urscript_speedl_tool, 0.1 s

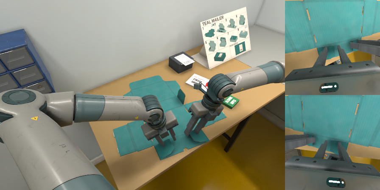R 182 659 414, -27 96 -10, 90 29 32, 44. L 70 660 375, 28 96 10, 90 -29 32, 44. Base. Camera 692, -4 71 71, 100 6 0

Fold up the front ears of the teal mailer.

speedl(in_tool([0.000, 0.000, 0.000, 0.00, 0.00, 0.00]), a=5) # right
rq_move(167) # right
speedl(in_tool([0.000, 0.000, 0.000, 0.00, 0.00, 0.00]), a=5) # left
rq_move(167) # left
set_base([0.000, 0.000, 0.00])
